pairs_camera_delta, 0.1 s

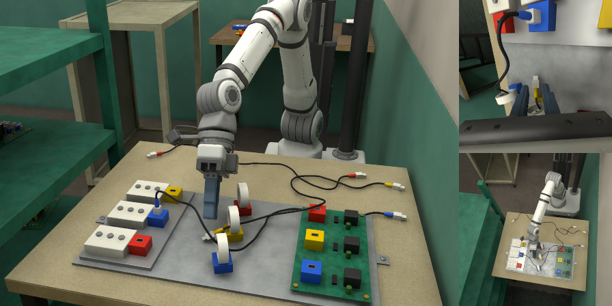R -36 112 815, -7 98 -18, 13 18 97, 22. Base. Camera 519, 0 -89 -45

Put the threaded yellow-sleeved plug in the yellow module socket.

position x=+2 y=+11 z=-3 rotation rx=+2.5 ry=-0.2 rz=+0.4 | base forward=+0 left=+0 turn_left=+0.0
